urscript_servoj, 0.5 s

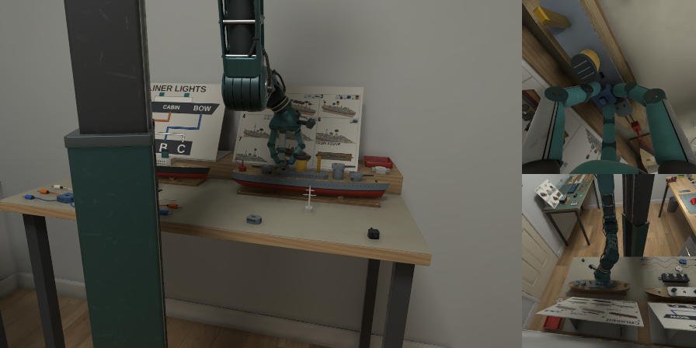R joints -65 10 92 -36 -84 -117, 299 322 105, 1 0 -100, -100 0 0, 24, tips 0 -23 152, 14 8 151, -19 11 151. Torso joints 813. Base. Camera -54 -598 322, 28 92 -26, 96 -29 2
servoj([-1.1411, 0.1685, 1.6065, -0.6337, -1.4644, -2.0354])
rq_move(213)
set_thumb([0.000, -0.023, 0.152])
set_index([0.014, 0.008, 0.151])
set_middle([-0.019, 0.011, 0.151])
set_torso([0.813])
set_base([0.000, 0.000, 0.0000])

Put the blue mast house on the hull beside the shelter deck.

servoj([-1.1433, 0.1700, 1.5998, -0.6365, -1.4590, -2.0288])
rq_move(239)
set_thumb([0.000, -0.015, 0.149])
set_index([0.013, 0.008, 0.149])
set_middle([-0.013, 0.003, 0.147])
set_base([0.000, 0.000, 0.0002])
